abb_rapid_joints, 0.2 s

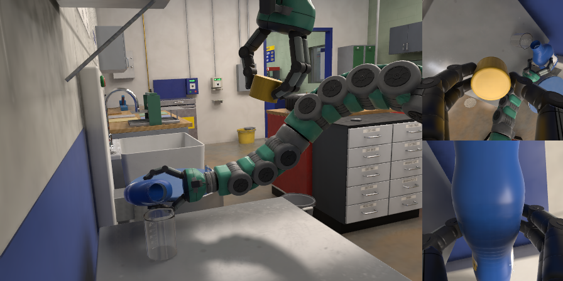R joints -9 18 29 21 112 16 -153, 909 -324 99, 98 22 -4, 10 -27 96, 56, tips 0 -38 145, 12 36 147, -12 33 146. L joints -14 10 -5 9 10 32 165, 643 -51 371, 28 -12 -95, 74 -60 30, 39, tips 0 28 145, 12 -29 146, -12 -29 146. Camera 737 493 384, 0 -98 -18, -100 0 -5
T_ROB_R: MoveAbsJ [-9.1,17.8,29.3,20.8,111.7,16.1,-152.6], vmax, fine, tool0;
T_ROB_R: g_MoveTo 55.9;
T_ROB_R: Set_thumb [0.0,-38.3,144.8];
T_ROB_R: Set_index [11.5,36.1,146.6];
T_ROB_R: Set_middle [-11.5,33.3,146.0];
T_ROB_L: MoveAbsJ [-13.6,9.6,-5.4,8.9,10.5,32.3,164.9], vmax, fine, tool0;
T_ROB_L: g_MoveTo 39.5;
T_ROB_L: Set_thumb [0.0,27.7,144.5];
T_ROB_L: Set_index [11.5,-28.5,146.1];
T_ROB_L: Set_middle [-11.5,-29.1,146.1];

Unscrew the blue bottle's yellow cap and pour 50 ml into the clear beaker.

T_ROB_R: MoveAbsJ [-9.2,17.7,29.5,20.8,111.6,16.2,-153.5], vmax, fine, tool0;
T_ROB_R: g_MoveTo 41.0;
T_ROB_R: Set_thumb [0.0,-0.6,132.2];
T_ROB_R: Set_index [11.5,7.4,138.8];
T_ROB_R: Set_middle [-11.5,6.5,138.0];
T_ROB_L: g_MoveTo 24.6;
T_ROB_L: Set_thumb [0.0,-4.4,131.5];
T_ROB_L: Set_index [11.5,-0.7,137.1];
T_ROB_L: Set_middle [-11.5,-1.3,136.2];
